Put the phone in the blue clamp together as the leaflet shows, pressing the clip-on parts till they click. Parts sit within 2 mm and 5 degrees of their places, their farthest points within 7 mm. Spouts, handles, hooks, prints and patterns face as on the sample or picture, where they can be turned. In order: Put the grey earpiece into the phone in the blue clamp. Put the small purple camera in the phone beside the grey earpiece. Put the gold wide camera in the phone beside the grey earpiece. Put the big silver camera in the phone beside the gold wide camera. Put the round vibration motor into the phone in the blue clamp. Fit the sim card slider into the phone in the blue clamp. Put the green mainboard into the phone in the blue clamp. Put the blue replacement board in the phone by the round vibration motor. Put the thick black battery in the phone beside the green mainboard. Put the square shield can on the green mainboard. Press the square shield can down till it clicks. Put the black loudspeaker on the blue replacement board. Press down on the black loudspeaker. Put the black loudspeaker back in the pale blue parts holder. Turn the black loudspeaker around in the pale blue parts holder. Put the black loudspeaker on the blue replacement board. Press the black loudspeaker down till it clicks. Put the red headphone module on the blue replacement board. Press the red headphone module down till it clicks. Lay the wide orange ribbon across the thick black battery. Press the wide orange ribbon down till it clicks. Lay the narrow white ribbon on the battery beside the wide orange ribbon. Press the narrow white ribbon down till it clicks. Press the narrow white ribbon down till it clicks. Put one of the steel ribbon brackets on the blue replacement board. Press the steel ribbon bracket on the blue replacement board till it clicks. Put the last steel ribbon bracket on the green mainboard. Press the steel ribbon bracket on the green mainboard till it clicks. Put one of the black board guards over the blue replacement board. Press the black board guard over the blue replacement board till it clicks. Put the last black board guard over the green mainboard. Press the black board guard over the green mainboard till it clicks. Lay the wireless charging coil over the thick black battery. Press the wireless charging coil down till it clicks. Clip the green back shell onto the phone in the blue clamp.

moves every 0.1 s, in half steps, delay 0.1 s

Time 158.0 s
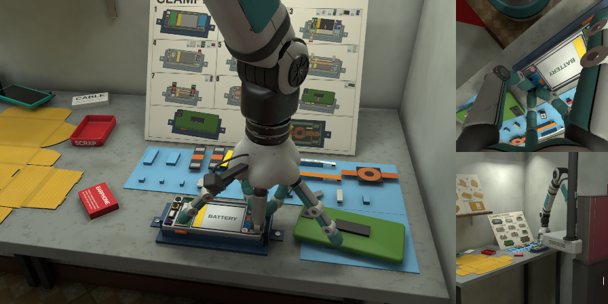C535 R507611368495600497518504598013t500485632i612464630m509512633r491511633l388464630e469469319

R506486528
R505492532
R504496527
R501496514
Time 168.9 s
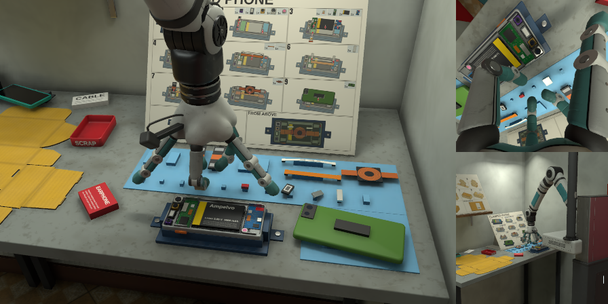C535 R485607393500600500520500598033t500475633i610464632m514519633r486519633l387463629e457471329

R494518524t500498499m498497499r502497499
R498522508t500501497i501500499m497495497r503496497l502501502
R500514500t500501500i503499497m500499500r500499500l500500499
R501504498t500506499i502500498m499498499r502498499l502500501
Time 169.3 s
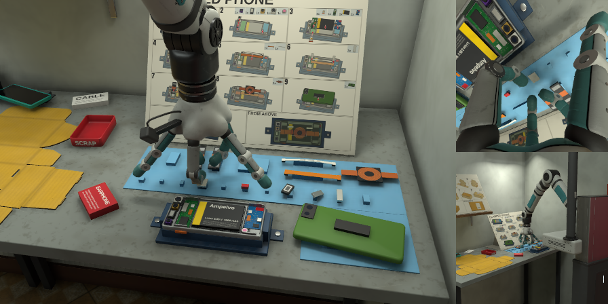C535 R484611398500600500520500598028t500475631i609464632m512516632r488516632l388464630e457474332

Rt500508497i499500501m497496497r503496497l505502504
Rt500500501i504499496m501502501r499502501l498499499
Ri504499496
Ri504499496
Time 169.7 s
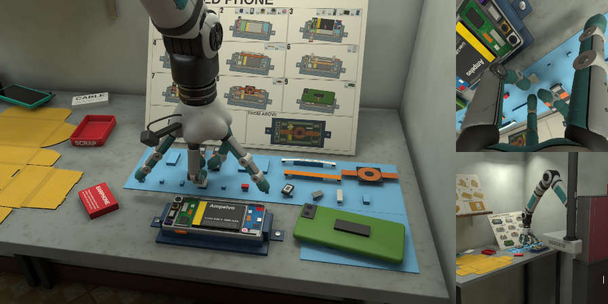C535 R484612398500600500520500598019t500482630i608465634m510514630r490514630l390464632e457475333

Rt500499501i504499496l499500499
hold
R501500498i504499496
R496510498
R492522498
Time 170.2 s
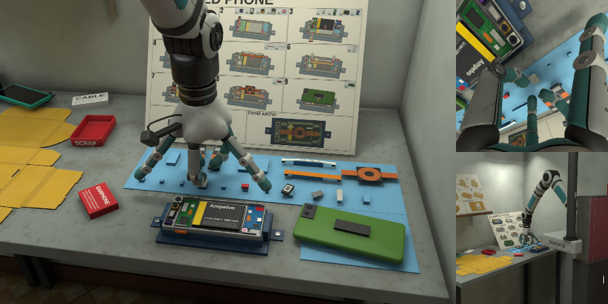C535 R484612398500600500520500598027t500479632i609465633m513517632r488517632l387463629e457475333

R494526499500498500500
R496524498
R498512499
hold
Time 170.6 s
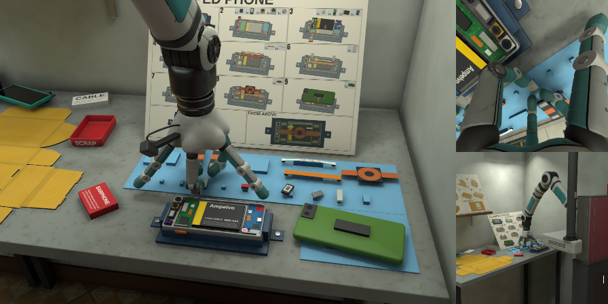C535 R483617398500600500519500598027t500479632i609465633m513517632r488517632l387463629e458478335

R501498498
hold
Rt500502500i504498496m499499500r501499500
Rt500505500m497497500r503496500
Rm497496500
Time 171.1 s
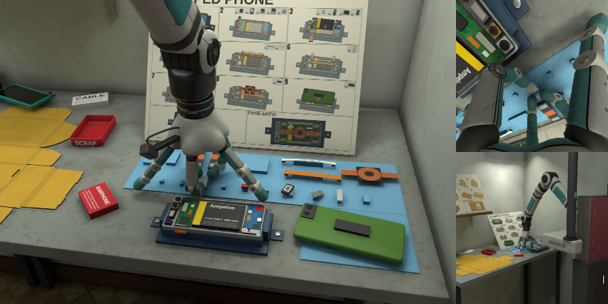C535 R483618398500600500519500598024t500481632i610464632m512516632r488516633l387463629e458478336

Rt500504500m497496500r503496500
Rt500501499m500499499r500499499
Rt500502499i500501500m499499499r501499499l504501504
Ri498501501l506502505
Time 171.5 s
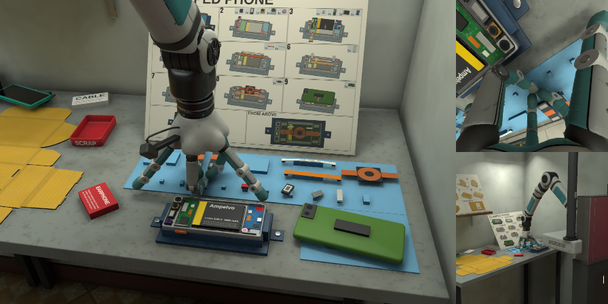C535 R483617398500600500519500598019t500483632i610464631m510514632r490514633l387463629e458478336

Ri498501502r501498499l506502505
Rt500502499i499500500m499498499l504501504
Ri501499499l505502504
hold
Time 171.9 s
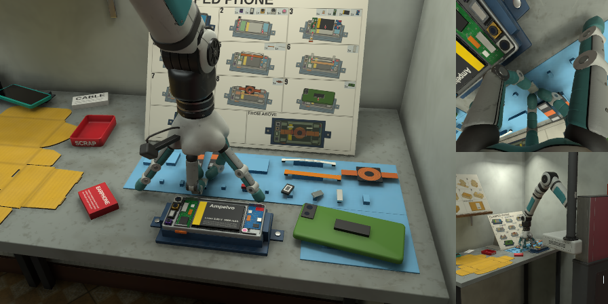C535 R483618398500600500519500598019t500483632i606466635m510514632r490514633l393465634e458478336

Ri497501502l503501502
R501496498i497501502l502501501
R501488498
R501472498i497501502
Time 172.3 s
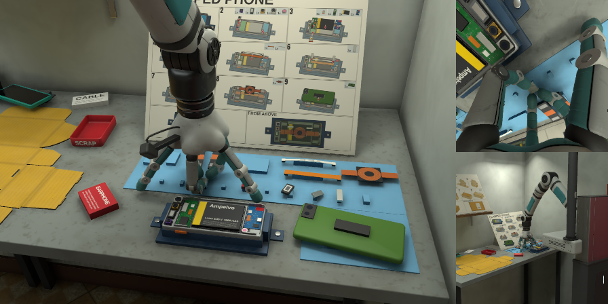C535 R483617398500600500519500598018t500483633i604466636m510514632r490514633l398467638e458477335

R499458493
R497460480
R495472463
R490484438
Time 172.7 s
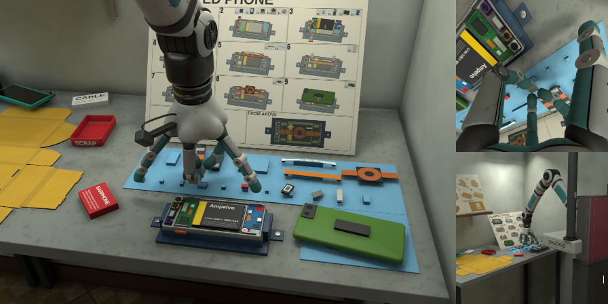C535 R482609394500600500519500598018t500483633i602467638m510514632r490514633l398467638e456472330

R486492416
R484498407
R483498412
R488500428
